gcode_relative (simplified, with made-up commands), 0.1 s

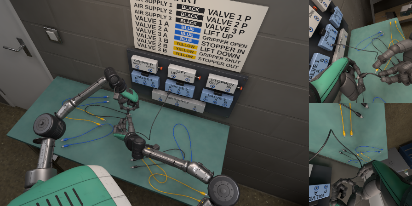R 512 88 249, 89 45 1, -26 53 -81, 29, tips 15 24 124, 24 68 125, 6 69 125, -10 40 66, -22 40 59. L 577 109 225, -25 20 -95, -46 84 30, 1, tips 17 -35 106, 18 -57 108, 7 -45 63, -10 -43 56, -22 -42 51. Base. Camera 52 -222 1104, 56 20 -80, 33 -94 -1

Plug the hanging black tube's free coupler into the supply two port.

T1 G91 G1 X0.0 Y0.0 Z0.0 A0.0 B0.0 C0.0 S29.8
T2 G91 G1 X0.0 Y0.0 Z0.0 A0.0 B0.0 C0.0 S0.0
